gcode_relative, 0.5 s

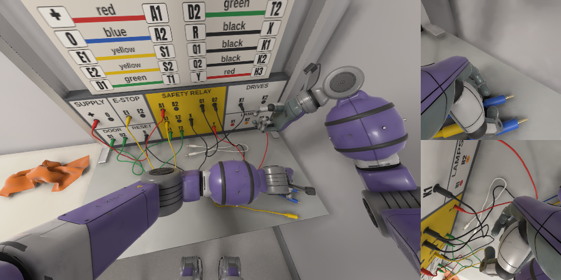R 469 -133 1046, 4 98 -20, 7 -20 -98, 11, tips 17 29 106, 18 66 108, 6 43 74, -10 40 66. L 318 -305 820, -30 -41 -86, -91 40 13, 11, tips 18 -28 107, 17 -66 108, 7 -43 74, -10 -40 66. Base. Head 0 52. Camera 137 0 1362, 62 0 -79, 0 -100 0

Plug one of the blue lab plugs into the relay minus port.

T1 G91 G1 X0.0 Y0.0 Z0.0 A0.0 B0.0 C0.0 S11.0
T2 G91 G1 X0.0 Y0.0 Z0.0 A0.0 B0.0 C0.0 S3.1
T2 M100 (thumb) 0.6 -5.0 -0.2
T2 M100 (index) 1.5 7.3 0.3
